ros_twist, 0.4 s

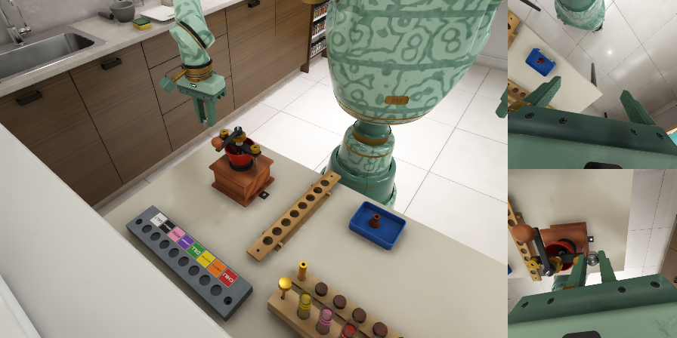R 285 -492 202, 1 0 -100, -41 -91 0, 23. L 362 181 308, 0 1 -100, 0 100 1, 110. Base. Camera 917 -271 654, -71 -12 -70, -13 99 -4

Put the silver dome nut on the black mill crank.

right_twist: {linear: {x: 0.045, y: 0.152, z: 0.075}, angular: {x: 0.00, y: 0.00, z: 1.62}}
right_gripper: {position: 0.000}
left_twist: {linear: {x: 0.000, y: 0.000, z: 0.000}, angular: {x: 0.00, y: 0.00, z: 0.00}}
left_gripper: {position: 0.110}
cmd_vel: {linear: {x: 0.000, y: 0.000}, angular: {z: 0.000}}
